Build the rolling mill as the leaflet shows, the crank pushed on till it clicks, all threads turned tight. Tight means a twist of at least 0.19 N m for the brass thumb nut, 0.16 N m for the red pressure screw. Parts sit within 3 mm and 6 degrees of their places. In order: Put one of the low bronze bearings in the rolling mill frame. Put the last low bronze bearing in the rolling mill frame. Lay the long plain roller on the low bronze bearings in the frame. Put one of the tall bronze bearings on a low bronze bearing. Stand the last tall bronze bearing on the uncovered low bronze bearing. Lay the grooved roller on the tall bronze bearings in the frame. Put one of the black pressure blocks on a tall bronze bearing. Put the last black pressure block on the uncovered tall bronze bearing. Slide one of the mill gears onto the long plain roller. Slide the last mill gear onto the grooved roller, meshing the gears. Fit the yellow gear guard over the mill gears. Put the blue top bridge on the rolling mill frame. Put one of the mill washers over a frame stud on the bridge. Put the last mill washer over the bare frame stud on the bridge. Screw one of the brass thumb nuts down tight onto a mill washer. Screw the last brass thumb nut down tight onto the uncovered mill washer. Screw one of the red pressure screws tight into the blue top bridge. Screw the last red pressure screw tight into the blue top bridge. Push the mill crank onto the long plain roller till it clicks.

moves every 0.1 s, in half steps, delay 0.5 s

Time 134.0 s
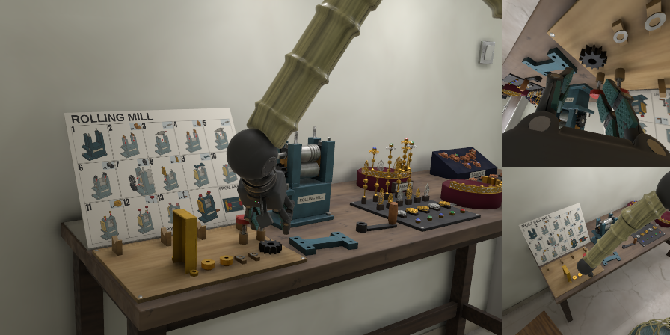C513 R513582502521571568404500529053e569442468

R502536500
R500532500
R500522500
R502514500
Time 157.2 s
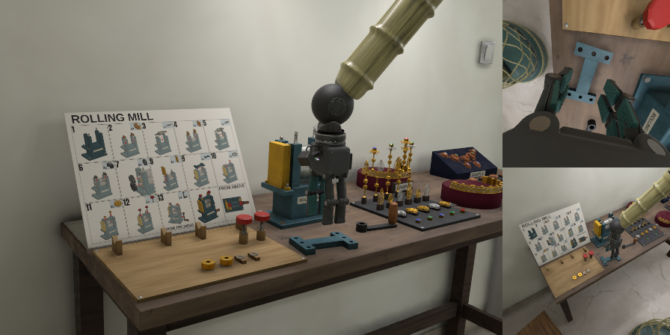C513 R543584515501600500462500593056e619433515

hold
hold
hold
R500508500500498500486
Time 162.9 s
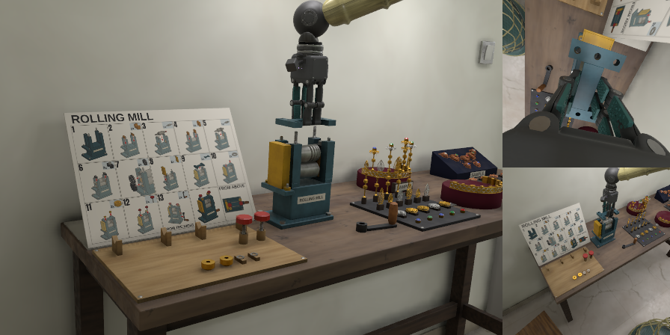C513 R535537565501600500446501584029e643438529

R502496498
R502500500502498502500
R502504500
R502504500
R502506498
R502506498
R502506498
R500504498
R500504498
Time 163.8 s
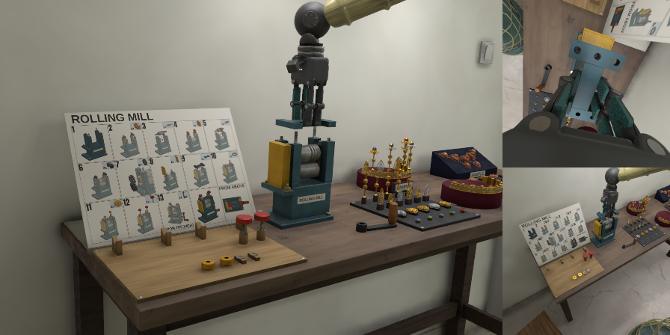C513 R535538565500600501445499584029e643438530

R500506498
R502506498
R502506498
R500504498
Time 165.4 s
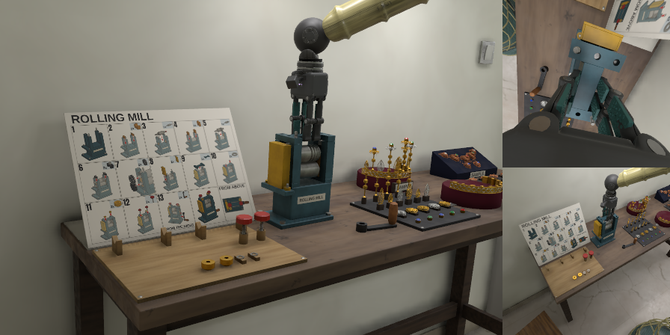C513 R536547565500600501445499583029e641441532

hold
hold
hold
R502486498
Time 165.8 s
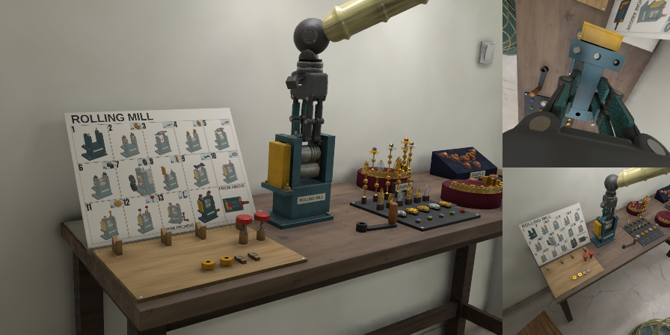C513 R536547565500600500445500584037e641441532

R502470498
R500444498
R500426498500500500503
R497426494500498500500
R496442488500494500500
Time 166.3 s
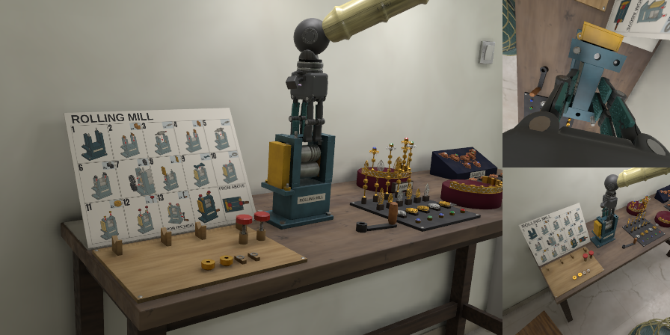C513 R536547565500600500445500584037e641441532

R490468475500486498500
R484492462500478498500
R477516443500466500500
R470530426500456500500
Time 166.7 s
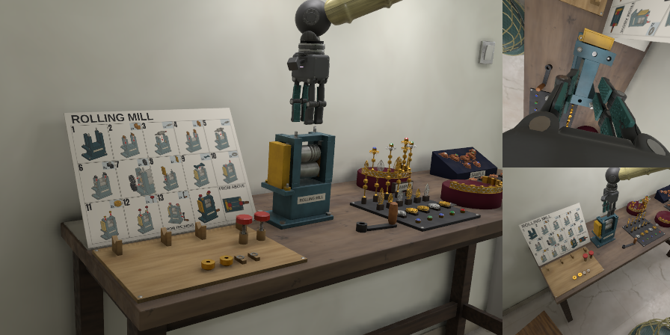C513 R536534565500600501445499583040e644438529

R466538416500450500500
R463542411500448500500
R463542411500448500500
R463542411498448500500
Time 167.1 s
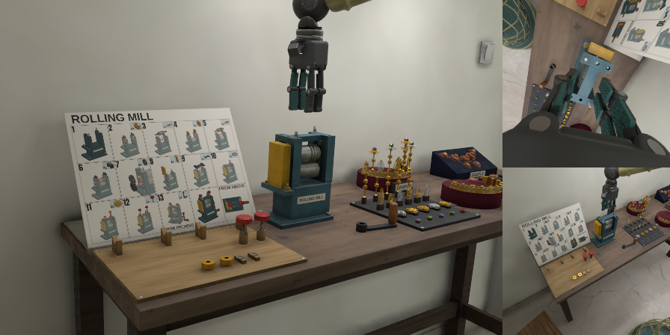C513 R533529559500600500435500576040e644436527

R463542411498446500500
R463544411498446500500
R463542411498448502500
R463542411500448502500
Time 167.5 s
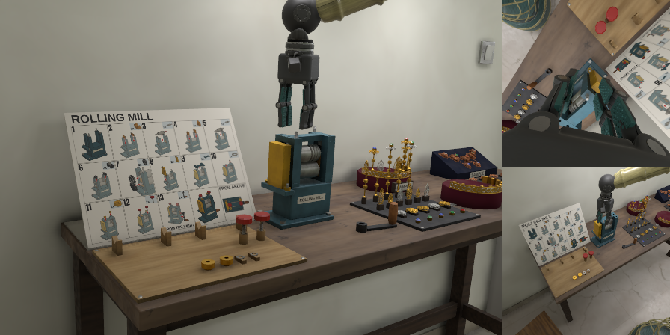C513 R526537540501600501411500546040e639438528

R463544411500448500500
R464548413498448500500
R467558420498452500500
R471568430498458502500
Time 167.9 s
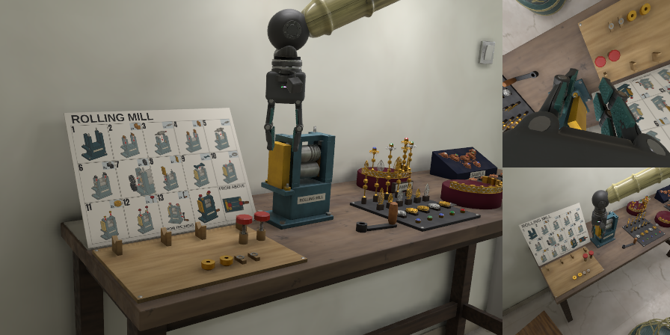C513 R517547521501600500400501508040e629441528

R477580443498466500500
R481586456500474500500
R488580474500484502500
R496564486498492502500
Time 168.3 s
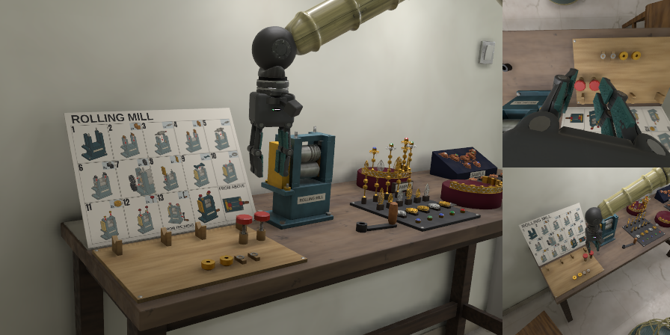C513 R509559500500600501406501465040e613446526

R499544494
R500528498
R500518500
R500510500
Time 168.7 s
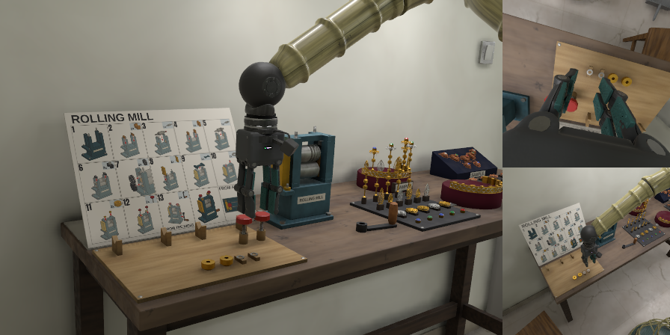C513 R505574491501600501415501447040e602452525

R500504500
hold
hold
hold
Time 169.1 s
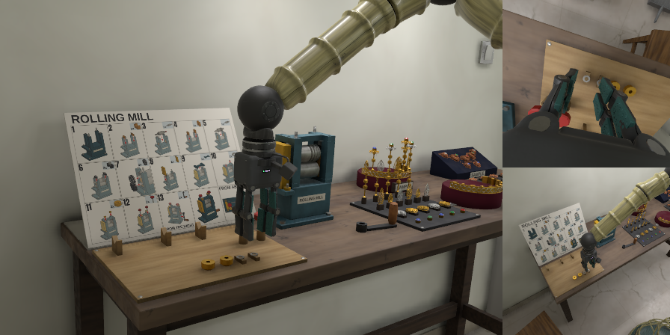C513 R504583490500600500416500445040e597457526

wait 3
R500508498500500500478
R500518498
R500528500
R500532500502500500500
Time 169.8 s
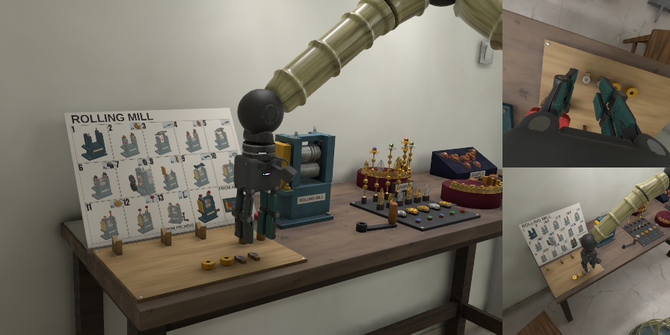C513 R504584490500600500416500445040e597457526

R500530500
R500524498
R500514500
R500508500
hold
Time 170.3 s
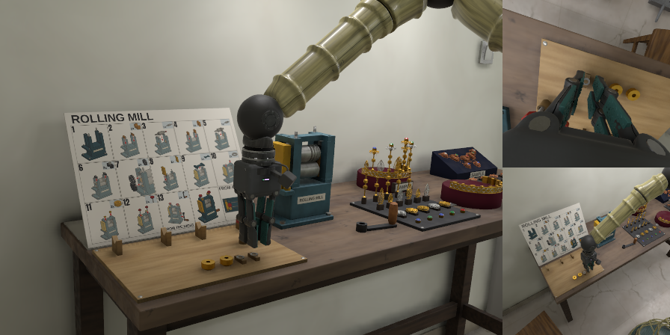C513 R504588490500600500416500445018e595459526

hold
hold
R500500498500500500482
hold
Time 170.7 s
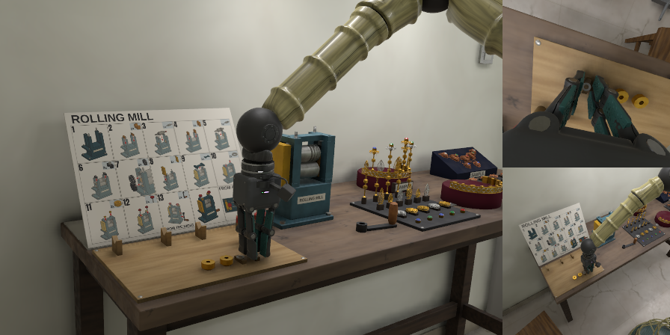C513 R504593490500600500416500445018e592461525

hold
hold
hold
hold
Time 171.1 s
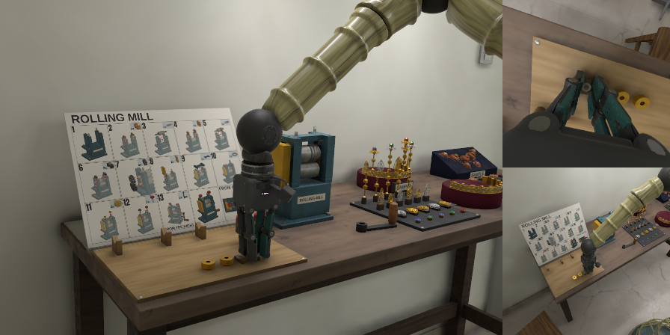C513 R504594490500600500416500445018e592461525

R500486500
R500468500
R502440500
R502418500
R502402498
